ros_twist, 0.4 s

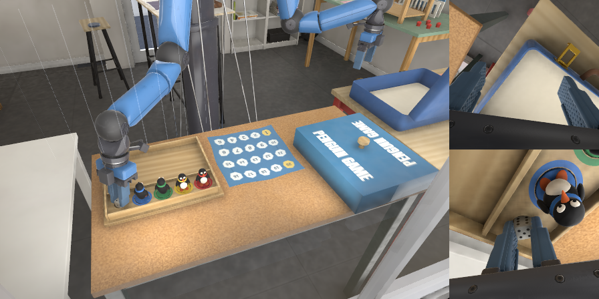R 270 -653 38, 5 -19 -98, 95 30 -1, 21. L 451 383 170, 0 0 -100, 0 100 0, 94. Base. Camera 850 -830 655, -54 55 -64, 71 70 0

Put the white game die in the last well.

right_twist: {linear: {x: 0.000, y: 0.001, z: -0.002}, angular: {x: 0.00, y: 0.00, z: 0.00}}
right_gripper: {position: 0.036}
left_twist: {linear: {x: 0.000, y: 0.000, z: 0.000}, angular: {x: 0.00, y: 0.00, z: 0.00}}
left_gripper: {position: 0.094}
cmd_vel: {linear: {x: 0.000, y: 0.000}, angular: {z: 0.000}}
